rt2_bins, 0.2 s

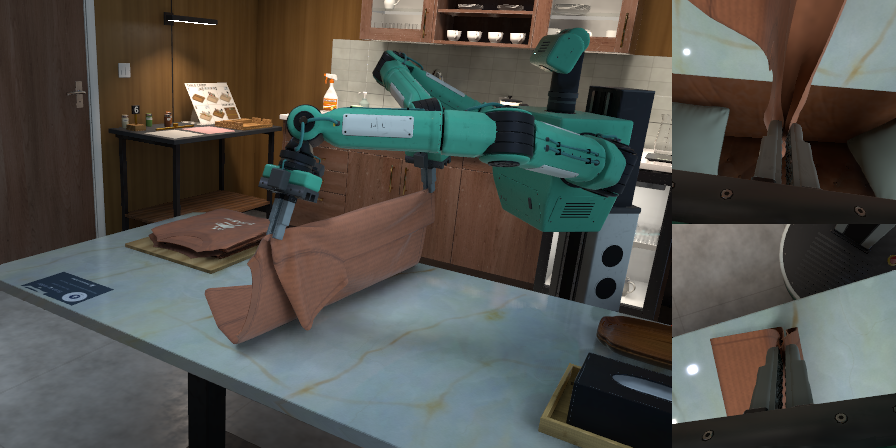R 390 -28 1002, -23 -20 -95, -65 76 0, 4. L 844 380 1005, 28 25 -92, -66 75 1, 5. Base. Camera 963 1433 1338, -21 -94 -28, -98 20 6

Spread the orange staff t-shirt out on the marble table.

0 123 134 119 128 128 128 241 122 134 119 128 128 128 255 128 128 128
